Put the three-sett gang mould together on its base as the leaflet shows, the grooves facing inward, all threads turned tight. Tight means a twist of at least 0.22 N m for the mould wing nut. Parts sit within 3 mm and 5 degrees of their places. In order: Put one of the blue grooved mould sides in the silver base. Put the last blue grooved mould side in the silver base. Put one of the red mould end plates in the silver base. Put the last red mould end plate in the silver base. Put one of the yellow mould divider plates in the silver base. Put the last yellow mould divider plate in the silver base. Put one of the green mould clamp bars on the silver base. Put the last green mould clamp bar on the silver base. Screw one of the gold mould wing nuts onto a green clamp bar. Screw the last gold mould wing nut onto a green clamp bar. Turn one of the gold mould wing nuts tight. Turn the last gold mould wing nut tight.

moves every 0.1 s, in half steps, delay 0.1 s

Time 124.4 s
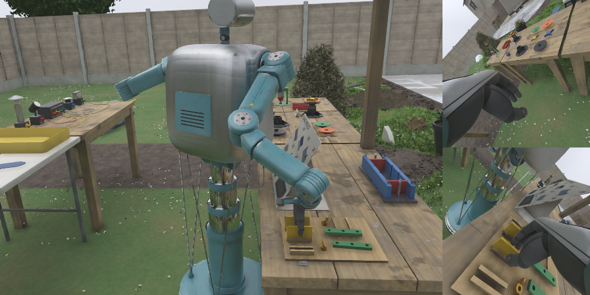C519 R557651492500600500509500600020t515529625i521565626m505564625e516576515 L453596733499600500437499422024t515473624i521434625m504434625e390566664

Rt500506500i500494500m500495500
Rt500506500i500494500m500495500
Rt500506500i500493500m500495500
Rt500503500m500495500
Rt500504499i500497499m500499500
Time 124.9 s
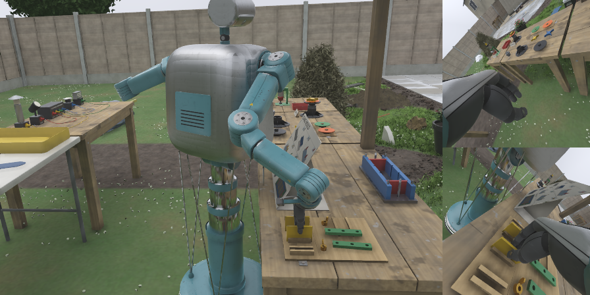C519 R557651492500600500509500600003t515538625i521556626m505556626e516576515 L453596733499600500437499422024t515473624i521434625m504434625e390566664

Rt501509497i500495498m500499499
Rt501514495i500493497m500498498
Rt501514495i499491497m500497498
Ri499491496m500496498
hold
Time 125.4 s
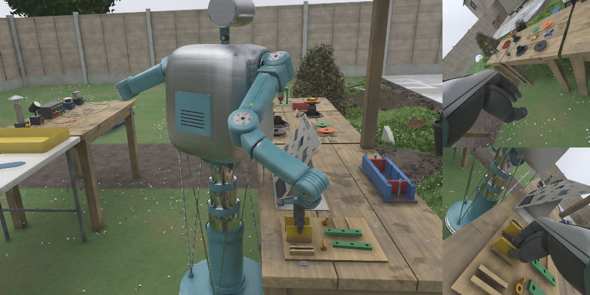C519 R557651492500600500509500600001t515539625i522555626m504556625e516576515 L453596733499600500437499422024t515473624i521434625m504434625e390566664

hold
R500478500
R501452502
R508428503
R520416511
